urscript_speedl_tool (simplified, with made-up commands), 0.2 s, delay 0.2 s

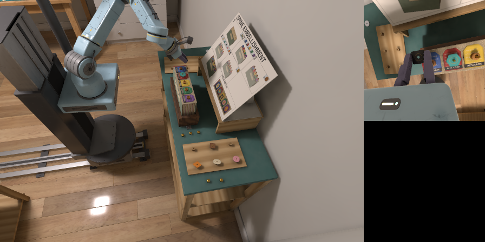R 38 661 799, 64 76 10, 16 0 -99, 25. Base. Camera 1670, 3 83 55, 100 -4 0

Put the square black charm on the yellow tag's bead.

speedl(in_tool([-0.053, 0.193, -0.036, 0.01, -0.02, -0.03]), a=5)
rq_move(188)
set_base([0.000, 0.000, 0.00])
